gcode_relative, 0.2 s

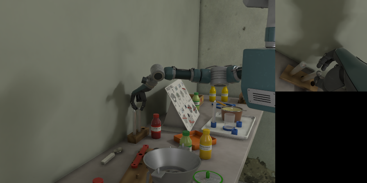R 678 132 163, -1 -1 -100, 95 32 -1, 22, tips 16 30 123, 23 66 125, 6 67 125, -10 40 65, -22 39 59. Base. Camera -404 1024 540, 76 -62 -20, -63 -77 -1

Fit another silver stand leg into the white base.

G91 G1 X0.6 Y-0.4 Z-24.8 A0.0 B0.0 C0.0 S19.5
M100 (thumb) -0.5 -1.1 0.5
M100 (index) -0.1 -1.1 0.0
